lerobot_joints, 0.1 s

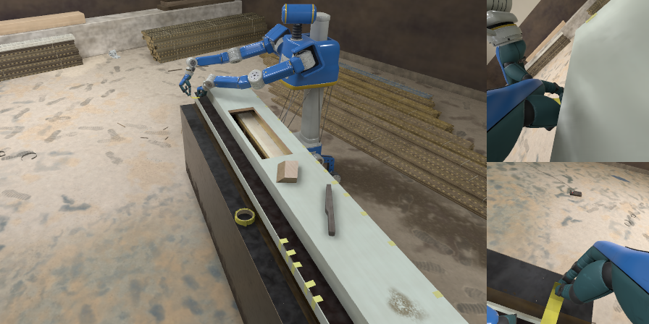R joints 60 35 -33 39 65 -67 22, 749 -261 714, -24 39 -89, 94 -15 -32, 0, tips 16 38 125, 18 50 125, 6 45 63. L joints 69 -2 -51 35 74 -42 -30, 668 -196 686, 6 -13 -99, -45 88 -14, 0, tips 33 -78 94, 29 -110 121, 5 -40 64. Torso joints 446. Base. Camera 1195 2305 1786, -27 -80 -54, -95 32 0
{"right_j1.pos": 60.2, "right_j2.pos": 34.8, "right_j3.pos": -32.6, "right_j4.pos": 38.5, "right_j5.pos": 65.2, "right_j6.pos": -67.3, "right_j7.pos": 21.8, "right_grip.pos": 0, "right_thumb_x.pos": 16.4, "right_thumb_y.pos": 38.2, "right_thumb_z.pos": 124.5, "right_index_x.pos": 18.2, "right_index_y.pos": 49.7, "right_index_z.pos": 125.2, "right_middle_x.pos": 6.1, "right_middle_y.pos": 44.8, "right_middle_z.pos": 63.1, "left_j1.pos": 68.8, "left_j2.pos": -1.5, "left_j3.pos": -50.8, "left_j4.pos": 34.7, "left_j5.pos": 74.0, "left_j6.pos": -42.5, "left_j7.pos": -29.8, "left_grip.pos": 0, "left_thumb_x.pos": 33.0, "left_thumb_y.pos": -78.3, "left_thumb_z.pos": 94.4, "left_index_x.pos": 29.1, "left_index_y.pos": -110.1, "left_index_z.pos": 121.1, "left_middle_x.pos": 5.2, "left_middle_y.pos": -40.0, "left_middle_z.pos": 64.1, "t1.pos": 446.1, "forward.pos": 0.0, "left.pos": 0.0, "turn_left.pos": 0.0}

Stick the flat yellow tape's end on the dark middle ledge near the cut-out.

{"right_j1.pos": 60.0, "right_j2.pos": 35.0, "right_j3.pos": -32.6, "right_j4.pos": 39.2, "right_j5.pos": 65.2, "right_j6.pos": -67.5, "right_j7.pos": 22.0, "right_grip.pos": 0, "right_thumb_x.pos": 18.3, "right_thumb_y.pos": 50.0, "right_thumb_z.pos": 121.4, "right_index_x.pos": 18.9, "right_index_y.pos": 40.7, "right_index_z.pos": 122.1, "right_middle_x.pos": 6.1, "right_middle_y.pos": 44.8, "right_middle_z.pos": 63.0, "left_j1.pos": 68.8, "left_j2.pos": -1.5, "left_j3.pos": -50.8, "left_j4.pos": 34.7, "left_j5.pos": 74.0, "left_j6.pos": -42.5, "left_j7.pos": -29.7, "left_grip.pos": 0, "left_thumb_x.pos": 33.0, "left_thumb_y.pos": -78.2, "left_thumb_z.pos": 94.4, "left_index_x.pos": 29.2, "left_index_y.pos": -109.9, "left_index_z.pos": 121.2, "left_middle_x.pos": 5.8, "left_middle_y.pos": -39.6, "left_middle_z.pos": 64.5, "t1.pos": 446.1, "forward.pos": 0.0, "left.pos": -0.3, "turn_left.pos": 0.0}
